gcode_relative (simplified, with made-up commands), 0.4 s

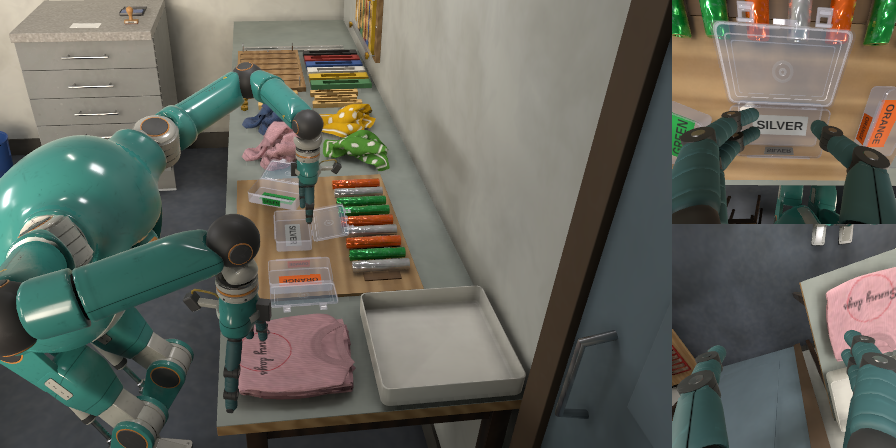R 475 -380 221, 0 0 -100, 0 100 0, 126, tips 0 -75 146, 12 74 147, -12 74 147. L 455 287 90, 0 -2 -100, 24 -97 2, 57, tips 0 39 146, 12 -35 147, -12 -35 147. Base. Camera 695 -1035 933, -10 83 -55, 99 14 2

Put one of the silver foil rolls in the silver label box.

T2 G91 G1 X92.8 Y16.4 Z2.4 A0.3 B-0.5 C0.5 S36.8
T2 M100 (thumb) 0.0 -7.9 0.1
T2 M100 (index) 0.0 4.6 0.2
T2 M100 (middle) 0.0 4.6 0.2
